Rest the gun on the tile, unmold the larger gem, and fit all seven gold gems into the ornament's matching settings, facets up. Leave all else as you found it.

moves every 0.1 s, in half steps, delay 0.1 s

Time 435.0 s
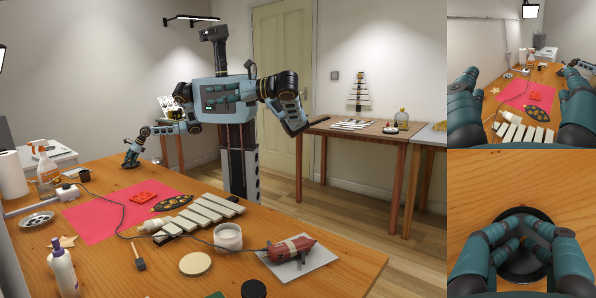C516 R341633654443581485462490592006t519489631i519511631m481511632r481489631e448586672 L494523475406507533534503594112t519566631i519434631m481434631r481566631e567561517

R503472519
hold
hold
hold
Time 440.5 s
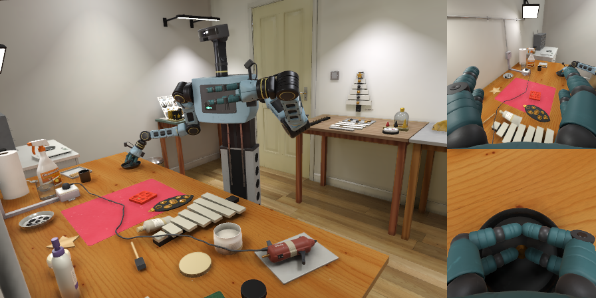C516 R337640655440576476463500593000t519493608i519507608m481512609r481488609e446587670 L494523475406507533534503594112t519566631i519434631m481434631r481566631e567561517

Rm500497499r500503499
hold
R500498502
R500484502
R500470502
R500460502
R502466500
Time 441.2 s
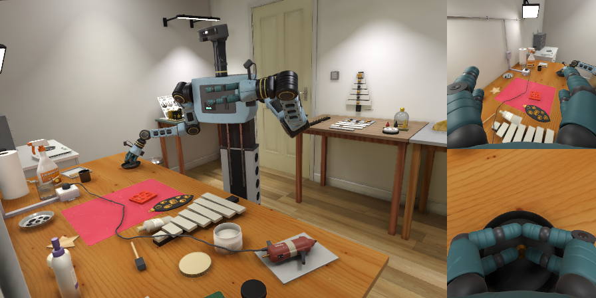C516 R337637655440576476463500593000t519493608i519507608m481512609r481488609e446587671 L494523475406507533534503594112t519566631i519434631m481434631r481566631e567561517

R502478500
hold
hold
hold
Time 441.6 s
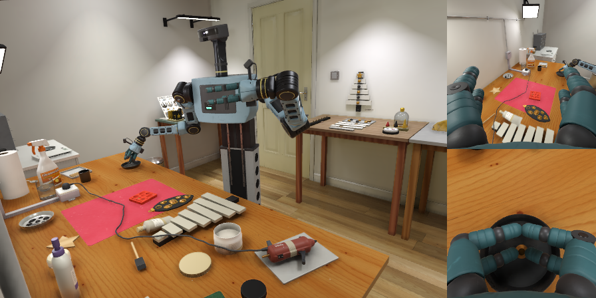C516 R337634655440576476463500593000t519493608i519507608m481512609r481488609e446586672 L494523475406507533534503594112t519566631i519434631m481434631r481566631e567561517

hold
R505478481498498500500
R509458455498496500500
R515442423500492500500
R521442400500490500500
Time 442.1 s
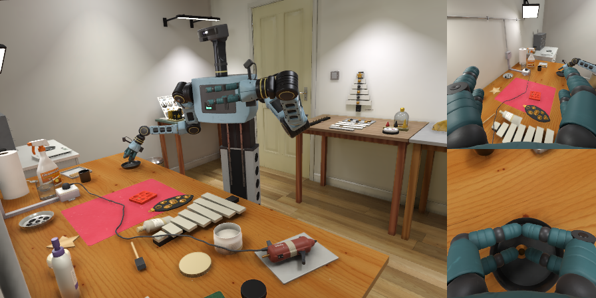C516 R338630651440576475462501592000t519493608i519507608m481512609r481488609e447586672 L494523475406507533534503594112t519566631i519434631m481434631r481566631e567561517

R526458381500488500500
R529476371500486500500
R532490366498486500500e496522468
R537496365498486500500e495524464
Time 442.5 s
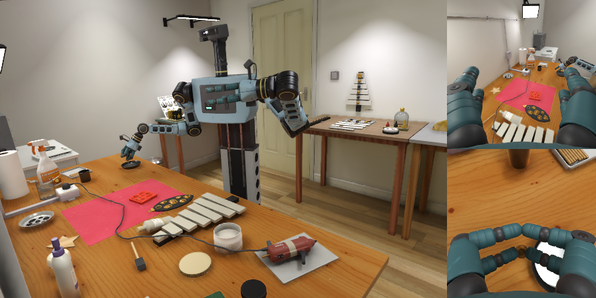C516 R342623631442576472456500590000t519493608i519507608m481512609r481488609e447589668 L494523475406507533534503594112t519566631i519434631m481434631r481566631e567561517

R540498366498488500500e496524460
R542498366498488500500
R546498367498488500500
R550498368498486500500
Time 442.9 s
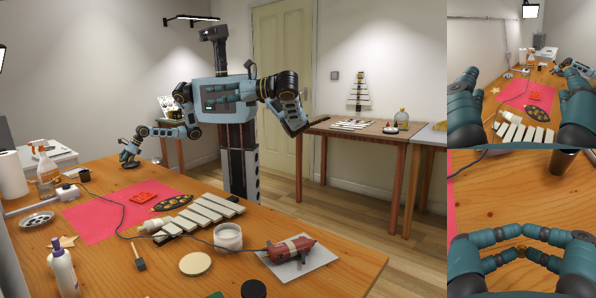C516 R349623608444576468450500586000t519493608i519507608m481512609r481488609e447593662 L494523475406507533534503594112t519566631i519434631m481434631r481566631e567561517

R554498371500486500500
R555498372500486500500
R559498373498488500500e500520444
R563498374498488500500
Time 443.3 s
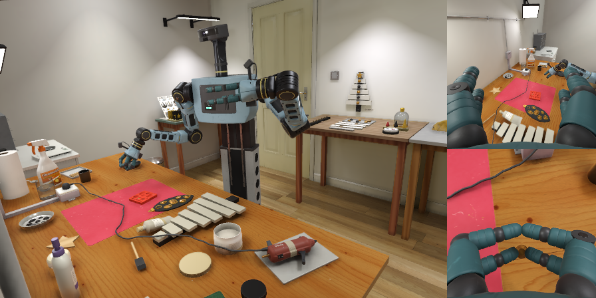C516 R358623586447577464443500582000t519493608i519507608m481512609r481488609e447597652 L494523475406507533534503594112t519566631i519434631m481434631r481566631e567561517

R567498377498488500500
R570498380498486500500
R574500381498486500500
R575498383500486500500e510506438
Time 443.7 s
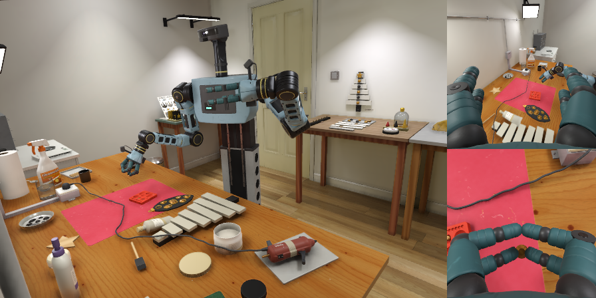C516 R369623565449576460438500579000t519493608i519507608m481512609r481488609e448600642 L494523475406507533534503594112t519566631i519434631m481434631r481566631e567561517

R579498384500488500500e510504438
R581498386500488500500
R584498389498488500500
R588498390498486500500e513496439
